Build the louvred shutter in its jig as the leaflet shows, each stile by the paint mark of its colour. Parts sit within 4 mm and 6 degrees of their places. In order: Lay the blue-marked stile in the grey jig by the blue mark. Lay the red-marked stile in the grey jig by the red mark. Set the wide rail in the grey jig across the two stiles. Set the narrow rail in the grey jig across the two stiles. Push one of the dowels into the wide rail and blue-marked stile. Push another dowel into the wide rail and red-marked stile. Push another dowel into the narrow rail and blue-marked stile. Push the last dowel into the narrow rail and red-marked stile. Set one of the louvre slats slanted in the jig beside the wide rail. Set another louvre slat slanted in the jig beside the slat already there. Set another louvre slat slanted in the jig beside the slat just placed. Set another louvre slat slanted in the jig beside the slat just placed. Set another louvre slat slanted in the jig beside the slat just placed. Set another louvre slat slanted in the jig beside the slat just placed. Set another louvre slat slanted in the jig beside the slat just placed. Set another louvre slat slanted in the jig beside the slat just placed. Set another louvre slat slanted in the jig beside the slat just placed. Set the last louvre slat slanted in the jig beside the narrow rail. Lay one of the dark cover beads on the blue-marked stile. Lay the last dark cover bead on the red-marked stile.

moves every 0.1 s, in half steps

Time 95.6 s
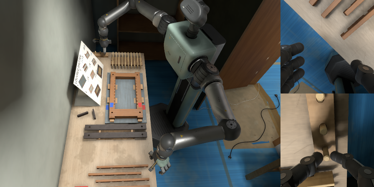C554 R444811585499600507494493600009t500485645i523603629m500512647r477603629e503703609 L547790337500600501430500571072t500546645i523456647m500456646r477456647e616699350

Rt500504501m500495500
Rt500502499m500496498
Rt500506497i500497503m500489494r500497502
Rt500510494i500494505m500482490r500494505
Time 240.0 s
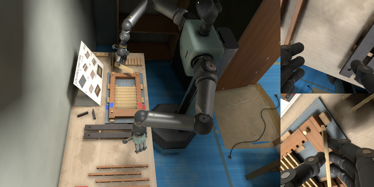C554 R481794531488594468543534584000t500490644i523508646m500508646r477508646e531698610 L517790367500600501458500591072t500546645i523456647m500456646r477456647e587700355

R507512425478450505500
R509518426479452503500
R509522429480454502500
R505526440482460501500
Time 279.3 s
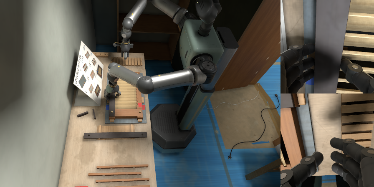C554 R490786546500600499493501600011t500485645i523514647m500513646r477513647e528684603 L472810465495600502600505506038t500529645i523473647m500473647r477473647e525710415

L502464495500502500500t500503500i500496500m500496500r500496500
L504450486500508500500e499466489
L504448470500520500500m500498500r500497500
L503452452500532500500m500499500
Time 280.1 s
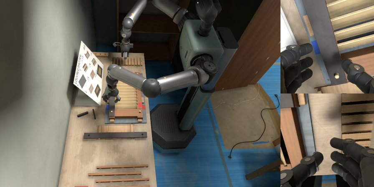C554 R490786546500600499493501600011t500485645i523514647m500513646r477513647e529684603 L473796446497600504594505465044t500532645i523469647m500470647r477469647e531698400

L505502410498552501500
R503498501 L504502413500552500500
L506506412500554500500
L506508412498554501500
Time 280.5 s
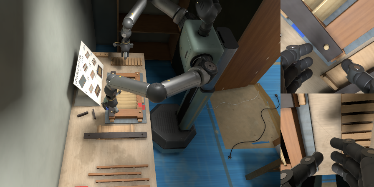C554 R490786546500600499493501600011t500485645i523514647m500513646r477513647e529684603 L473797427498600505573505431044t500532645i523469647m500470647r477469647e536695392

L508512411498554501500
L504512413498552501500
L505518415498552501500
L504522417498554501500e508522486
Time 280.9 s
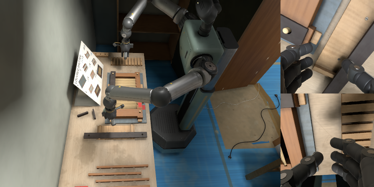C554 R490786546500600499493501600011t500485645i523514647m500513646r477513647e529684603 L474801408499600504541504409044t500532645i523469647m500470647r477469647e540695386

L506530424498550501500e507534487
L506536433498544501500e501532497
L505536451498536501500e497532502
L503530473500522500500e493530508
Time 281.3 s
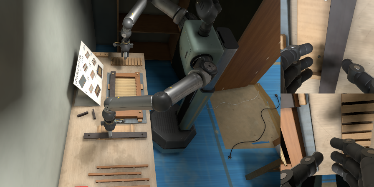C554 R490785546500600499493501600011t500485645i523514647m500513646r477513647e529684603 L474808393500600504509504400044t500532645i523469647m500470647r477469647e542701384

L504522486500512500500e492524507
Le494512506
hold
hold
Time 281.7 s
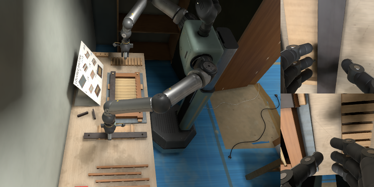C554 R490786546500600499493501600011t500485645i523514647m500513646r477513647e529684603 L475811391501600504503504400044t500532645i523469647m500470647r477469647e541704384

hold
hold
hold
L502498503
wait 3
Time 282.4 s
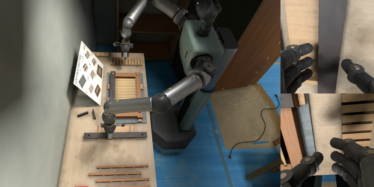C554 R490786546500600499493501600011t500485645i523514647m500513646r477513647e529684603 L475811392501600504504504400044t500532645i523469647m500470647r477469647e541704384

L503506501500498500500
L503514501
L503520501498498501500
L501522502499498503500t500498500i500502500m500502500r500502500
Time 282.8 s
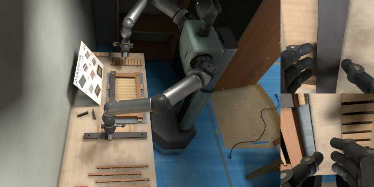C554 R490786546500600499493501600011t500485645i523514647m500513646r477513647e529684603 L475815391500600504505504400044t500532645i523469647m500470647r477469647e541705384

L503520501t500495500i500506500m500505500r500505500
L503514501500498500500
L501506502t500495500i500506500m500505500r500505500
Lt500499500i500501500m500501500r500501500
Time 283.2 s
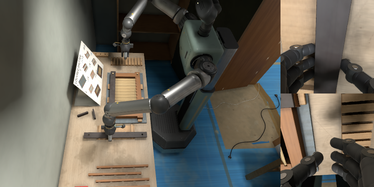C554 R490786546500600499493501600011t500485645i523514647m500513646r477513647e529684603 L475818392500600504506504400037t500529645i523474647m500474647r477473647e541708385

Lt500488496i500506498m500506498r500506498
Lt500477492i500511497m500511497r500511497
Lt500473489i500514496m500513496r500514496
Lt500475490i500513496r500512496
Li500514496m500513496r500513496
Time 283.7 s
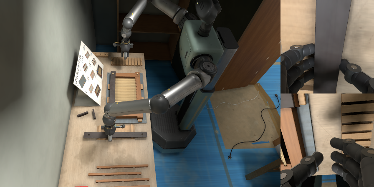C554 R490786546500600499493501600011t500485645i523514647m500513646r477513647e529684603 L475818391500600504506504400034t500526644i523475647m500474646r477474646e541708385

Lt500476491
L503496501t500477492m500513497r500513497
L503486501i500513496
L503472501
L505456504500502500500
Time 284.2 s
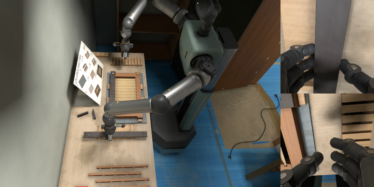C554 R490786546500600499493501600011t500485645i523514647m500513646r477513647e529684603 L475814391500600504506504400034t500526644i523475647m500474646r477474646e541706384

L507442512500506500500
L516442528500514500500
L525446550500522500500
L536460574500534500500e505466497
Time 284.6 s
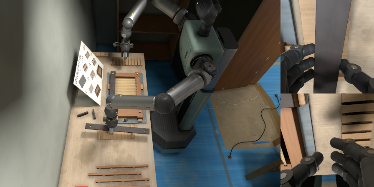C554 R490786546500600499493501600011t500485645i523514647m500513646r477513647e529684603 L478803399500600504493504400034t500526644i523475647m500475646r477474646e544699381

L545472594501544497500e497470506
L549482605499548498500e488478516
L550488607500548500500t500478493m500512497r500512497e486484519
L551492609502550499500
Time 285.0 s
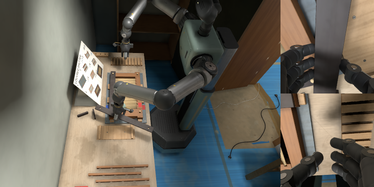C554 R490786546500600499493501600011t500485645i523514647m500513646r477513647e529684603 L489800421502600503459504409034t500527645i523475647m500475646r477474646e544693382

L553494608501550497500
L551492609500550500500
L551494609500550500500
L551496609502550499500t500479493i500512497
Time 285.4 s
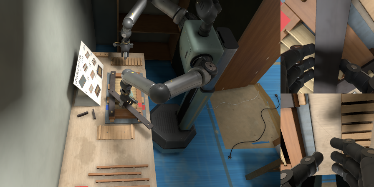C554 R490786546500600499493501600011t500485645i523514647m500513646r477513647e529684603 L500799445503600502428504431034t500527645i523475647m500475646r477474646e538692389

L552498606499548498500e461492561
L553498608500550500500m500511497r500511497e458492573
L550498607500550500500e460494577
L552502606502550499500e463500582
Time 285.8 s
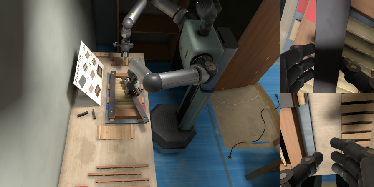C554 R490786546500600499493501600011t500485645i523514647m500513646r477513647e528684603 L511799468504600501408504462034t500527645i523475647m500475646r477474646e530690404

L551506604502548499500e466500592
L544512592500542500500e471508585
L538516577500536500500
L525518550500524500500
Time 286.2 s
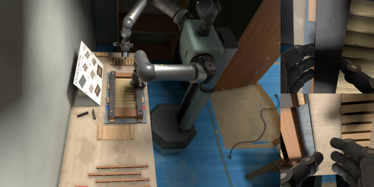C554 R490786547500600499493501600011t500485645i523514647m500513646r477513647e529684603 L520802487504600500400504491034t500527645i523475647m500475646r477474646e524691422

L516518528500514500500
L508510510
hold
hold
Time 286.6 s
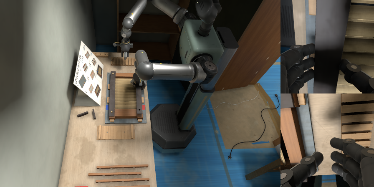C554 R490786546500600499493501600011t500485645i523514647m500513646r477513647e529684603 L521804489504600499400504495034t500527645i523475647m500475646r477474646e523693426

hold
hold
L502498499500502500500
L503500498500500500500
L504504495500496500500
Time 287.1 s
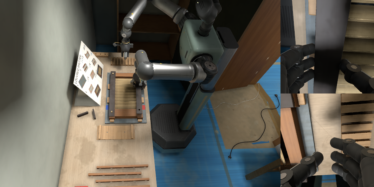C554 R490786546500600499493501600011t500485645i523514647m500513646r477513647e529684603 L521804489504600500400504496034t500527645i523475647m500475646r477474646e523693426

L504508495
L503508496
L502508499
L502508499
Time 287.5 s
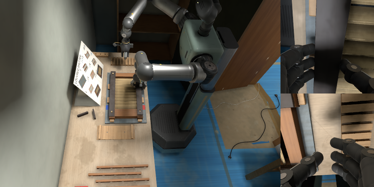C554 R490786546500600499493501600011t500485645i523514647m500513646r477513647e529684603 L521806489505600500400505494034t500527645i523475647m500475646r477474646e523695426

L502510499
L502510499
L503508498
L503508498
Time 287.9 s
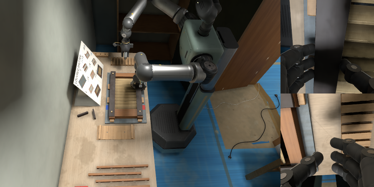C554 R490786546500600499493501600011t500485645i523514647m500513646r477513647e529684603 L521809489505600500400505494034t500527645i523475647m500475646r477474646e522697426

L503508498
L501510497
L501506497
L502502499
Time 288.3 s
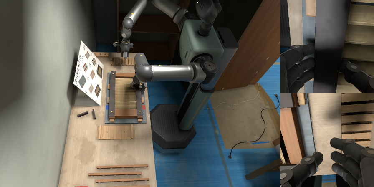C554 R490786546500600499493501600011t500485645i523514647m500513646r477513647e529684603 L521811489505600500400505494034t500527645i523475647m500475646r477474646e522698426

L502498499
hold
hold
hold
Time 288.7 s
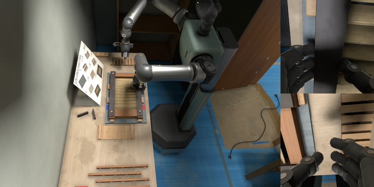C554 R490786546500600499493501600011t500485645i523514647m500513646r477513647e529684603 L521811489505600500400505494034t500527645i523475647m500475646r477474646e522698426

hold
hold
hold
hold
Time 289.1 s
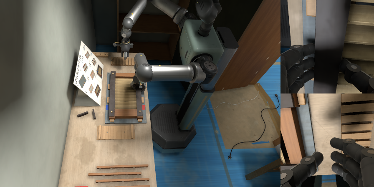C554 R490786546500600499493501600011t500485645i523514647m500513646r477513647e529684603 L521811489505600500400505494034t500527645i523475647m500475646r477474646e522698426

R516488507t500497500i500503500m500504500r500503500 Lt500488496i500507498m500507498r500507498
R531480519t500494500i500506500m500507500r500507500 L503500498t500498500i500501500m500501500r500501500
R547474531t500491500i500509500m500510500r500510500 Lt500501500i500499500m500499500r500499500
R558474539t500489500i500511500m500511500r500512500 L503498498
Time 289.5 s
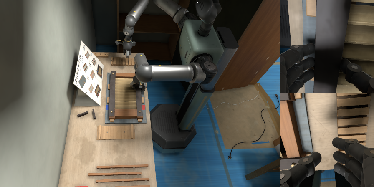C554 R496783550500600499493501600020t500480645i523518647m500518646r477518647e533683609 L521811489504600500400504494037t500528645i523474647m500474647r477474647e522698426

R567474543t500487500i500512500m500512500r500512500 L502488499t500501500i500499500m500499500r500499500
R571478545t500487500i500513500m500512500r500512500 L501476497i500499500m500499500r500499500
R571482545t500489500i500511500m500511500r500510500 L501458490t500503500i500496500m500496500r500496500
R571488545m500507500 L503444477t500501500i500498500m500498500r500498500
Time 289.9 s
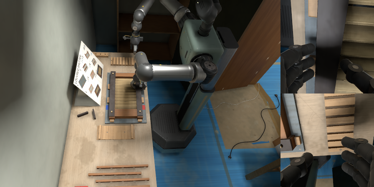C554 R510778560499600499493501600047t500467645i523532647m500532647r477532647e545683622 L521806488504600499400504494040t500529645i523472647m500472647r477472647e523695425

R571494545e559512549 L505438456501500502500t500505500i500495500m500495500r500495500
R566498541e558514543 L508436436t500507500i500494500m500494500r500494500
R554502532e546518534 L506436421501500502500
R540504523t500499500e533520523 L508438411
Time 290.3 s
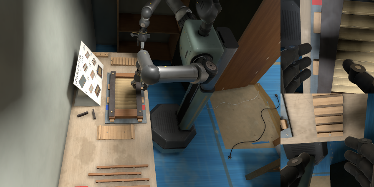C554 R524778570499600499494501600054t500464645i523535647m500535647r477535647e558687632 L522792476503600500400503494051t500535645i523467647m500466647r477466647e528685410

R521502513e517508511 L508440404499500503500
L508440404
R502498499 L509440408
L507444414501500502500e568472425
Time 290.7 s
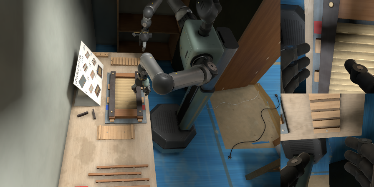C554 R526778572500600499493501600054t500463645i523535647m500535647r477535647e561688634 L523779455502600500400502494054t500537645i523465647m500465647r477465647e541677390

L507454430
L507464446
L504480470
L501494490
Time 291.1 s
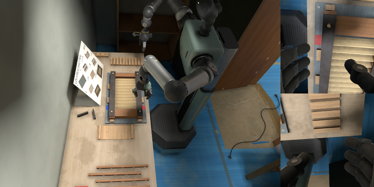C554 R526778572500600499494501600054t500463645i523535647m500535647r477535647e561688634 L524772443501600501400501494054t500537645i523465647m500465647r477465647e552674380

hold
hold
hold
R503498498
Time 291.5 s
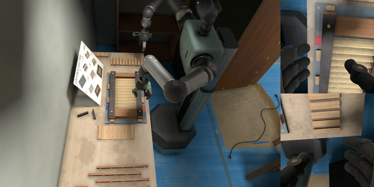C554 R526779572500600499494501600054t500463645i523535647m500535647r477535647e561688633 L524772444501600500400501494054t500537645i523465647m500465647r477465647e552674380

L503498498
R503498496
hold
R503498498
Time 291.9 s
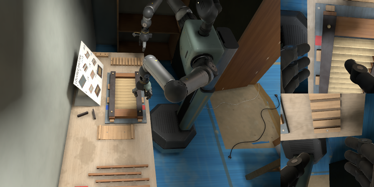C554 R526778571500600499494501600054t500463645i523535647m500535647r477535647e560688633 L524772443501600500400501494054t500537645i523465647m500465647r477465647e552674380

hold
L503500498
hold
hold
